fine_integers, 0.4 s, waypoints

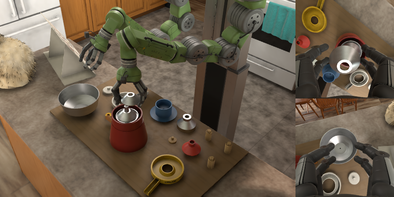R 585 -285 250, 62 -18 -76, -27 -96 1, 45, tips 18 -30 147, 18 31 147, -18 31 146, -18 -30 147. L 624 63 251, 16 14 -98, 55 -83 -3, 74, tips 18 45 147, 18 -45 147, -18 -46 147, -18 46 146. Base. Camera 1249 840 1057, -53 -57 -63, -72 69 -1
58451,-28532,24968,28337,-3889,10368,4468,1849,-3014,14650,1842,3055,14676,-1842,3059,14639,-1842,-3048,14658,62370,6296,25080,-29128,-8725,-2944,7388,1847,4525,14701,1842,-4463,14673,-1842,-4552,14664,-1842,4588,14620,0,0,0

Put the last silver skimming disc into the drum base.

58480,-28537,24949,28345,-3883,10356,4456,1849,-3011,14654,1842,3051,14693,-1842,3047,14712,-1842,-3082,14712,63343,4197,21769,-29860,-8149,-2314,7403,1847,4511,14702,1842,-4496,14674,-1842,-3744,14661,-1842,3673,14566,6,6,2
